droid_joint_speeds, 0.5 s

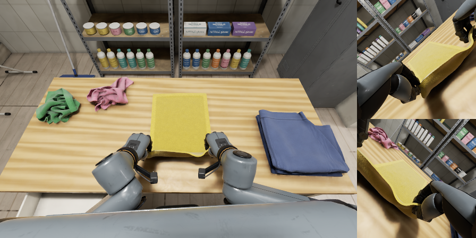R joints -6 58 -61 137 -22 -67 77, 348 -132 889, 9 0 -100, 99 8 9, 0, tips 17 44 122, 24 57 125, 6 55 124, -13 50 121. L joints -20 39 -50 139 -22 -67 48, 343 100 912, 8 -1 -100, -98 19 -8, 0, tips 17 -45 121, 24 -56 124, 6 -55 123, -13 -51 121. Torso joints 746. Base. Head -3 58. Camera 119 -3 1486, 53 -3 -85, -5 -100 0

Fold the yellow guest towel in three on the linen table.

[0.38, -0.03, 0.19, -0.03, 0.81, -0.18, -0.24, 1.00, 0.000, 0.000, 0.000, 0.000, 0.000, 0.000, 0.000, 0.000, 0.000, 0.000, 0.000, 0.000, 0.51, -0.21, 0.24, -0.15, 0.69, -0.46, -0.22, 1.00, 0.000, 0.000, 0.000, 0.000, 0.000, 0.000, 0.000, 0.000, 0.000, 0.000, 0.000, 0.000, 0.000, 0.000, 0.000, 0.000, 0.00, 0.00]
